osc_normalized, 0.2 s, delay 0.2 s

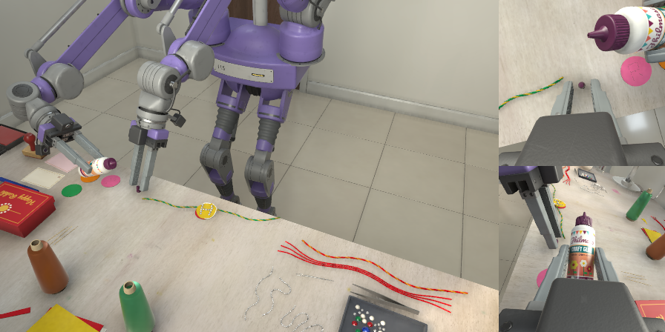R 710 -31 73, 17 92 -35, 97 -9 23, 34. L 675 50 22, 43 -7 -90, -17 -99 0, 24. Camera 1184 557 598, -72 -33 -61, -42 91 1

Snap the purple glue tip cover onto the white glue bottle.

[0.000, 0.000, 0.000, 0.000, 0.000, 0.000, 0.29, 0.001, 0.001, -0.002, -0.007, 0.012, 0.000, 1.00]
